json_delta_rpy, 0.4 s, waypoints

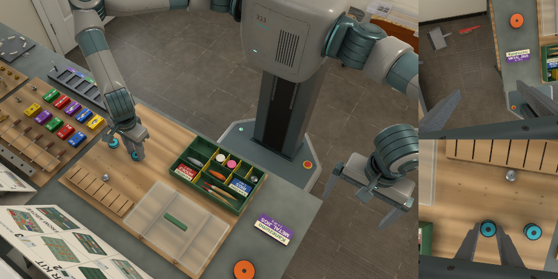R 585 -242 34, 0 0 -100, 1 -100 0, 37. L 494 421 258, 0 0 -100, 0 -100 0, 128. Base. Camera 975 352 1053, -46 -34 -82, -57 82 -1

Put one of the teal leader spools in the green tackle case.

{"right": {"position": {"x": -15.9, "y": 17.5, "z": 47.1}, "rotation": {"roll": -2.4, "pitch": -0.2, "yaw": 0.0}, "grip": 0.25}, "left": {"position": {"x": -0.3, "y": -0.2, "z": 0.2}, "rotation": {"roll": 0.0, "pitch": -0.1, "yaw": 0.0}}, "base": {"forward": 0.1, "left": 0.1, "turn_left": 0.0}}
